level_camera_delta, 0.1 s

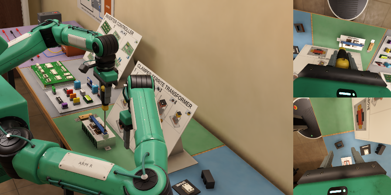R 8 741 1020, -1 100 1, 87 1 50, 60. L -115 705 1239, 0 100 -1, -50 1 87, 31. Camera 922, 3 49 87, 100 -6 0

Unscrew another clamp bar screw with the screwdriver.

R500500500 L501502500500488500469
